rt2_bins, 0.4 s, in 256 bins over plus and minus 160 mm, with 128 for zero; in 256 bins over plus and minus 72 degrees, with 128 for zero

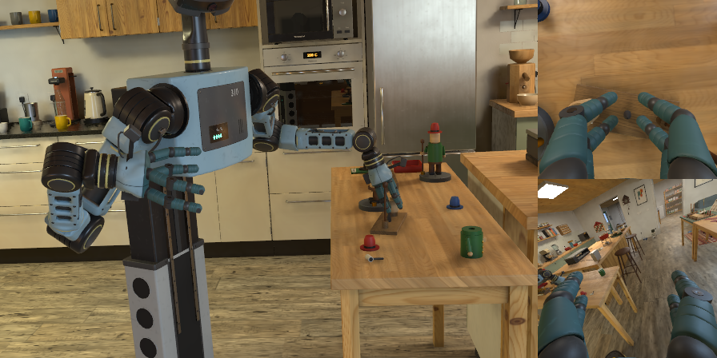R 286 -363 358, 75 64 -19, 56 -76 -33, 112, tips 19 -66 131, 19 66 131, -19 66 131, -19 -66 131. L 334 553 64, 35 12 -93, 32 -95 0, 26, tips 19 21 131, 19 -21 131, -19 -21 131, -19 21 131. Base. Camera 952 -1235 599, -49 84 -22, 87 49 -7

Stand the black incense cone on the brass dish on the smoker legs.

0 128 128 128 128 128 128 0 128 128 128 128 128 128 128 128 128 128 128 128 128 128 113 128 128 128 195 128 128 128 128 128 128 128 128 128 128 128 128 128 128 128
